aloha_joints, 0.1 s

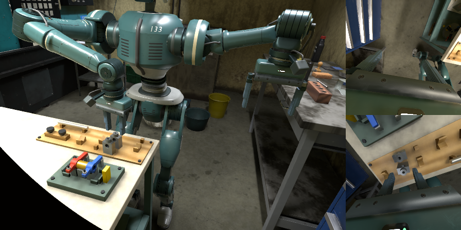R joints 100 12 -109 105 -85 71 -80, 372 9 84, 0 0 -100, -18 -98 0, 49. L joints 4 104 6 104 106 -96 15, 357 468 252, 0 0 -100, 0 -100 0, 110. Torso joints 387. Base. Camera 936 335 488, -86 -19 -47, -26 96 7
[0.067, 1.821, 0.110, 1.820, 1.858, -1.677, 0.270, 1.00, 1.740, 0.211, -1.906, 1.828, -1.478, 1.241, -1.390, 0.44, 0.387, 0.000, 0.000, 0.000]

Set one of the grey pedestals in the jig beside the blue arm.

[0.067, 1.821, 0.110, 1.820, 1.858, -1.678, 0.270, 1.00, 1.718, 0.205, -1.922, 1.821, -1.502, 1.224, -1.385, 0.44, 0.387, 0.000, 0.000, 0.000]
